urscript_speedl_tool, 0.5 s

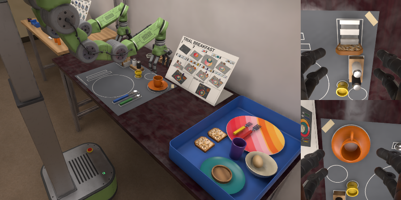R 53 676 1236, 0 100 0, -71 0 -71, 85, tips 19 -50 147, 18 50 146, -18 50 146, -18 -50 147. L -187 674 1547, -1 100 0, 78 0 63, 83, tips 18 50 146, 18 -50 147, -18 -49 147, -18 49 146. Base. Camera 823, 0 60 80, 100 0 0

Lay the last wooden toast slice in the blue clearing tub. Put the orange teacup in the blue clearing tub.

speedl(in_tool([-0.014, 0.001, 0.033, 0.00, 0.00, 0.00]), a=5) # right
rq_move(100) # right
set_thumb([0.000, 0.010, 0.000]) # right
set_index([0.000, -0.009, 0.000]) # right
set_middle([0.000, -0.009, 0.000]) # right
set_ring([0.000, 0.011, -0.001]) # right
speedl(in_tool([0.012, -0.003, 0.029, -0.01, -0.01, -0.02]), a=5) # left
rq_move(73) # left
set_thumb([0.000, 0.008, 0.000]) # left
set_index([0.000, -0.007, 0.000]) # left
set_middle([0.000, -0.009, 0.000]) # left
set_ring([0.000, 0.011, 0.000]) # left
set_base([0.000, -0.001, -0.001])
